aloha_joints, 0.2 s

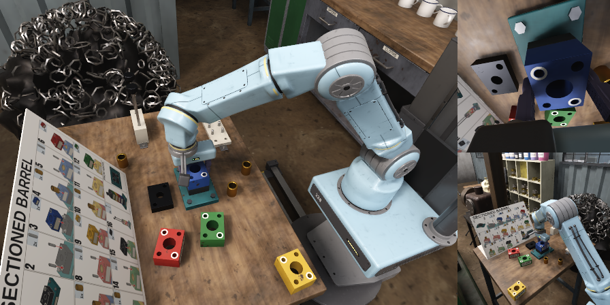R joints -2 38 -24 90 0 66 45, 597 -134 67, 0 0 -100, -100 2 0, 56. Torso joints 398. Base. Camera 702 363 667, -29 -64 -72, -93 35 7
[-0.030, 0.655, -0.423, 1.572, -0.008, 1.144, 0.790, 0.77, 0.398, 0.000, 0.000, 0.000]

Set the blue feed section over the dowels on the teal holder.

[-0.030, 0.657, -0.423, 1.572, -0.007, 1.144, 0.790, 0.91, 0.398, 0.000, 0.000, 0.000]
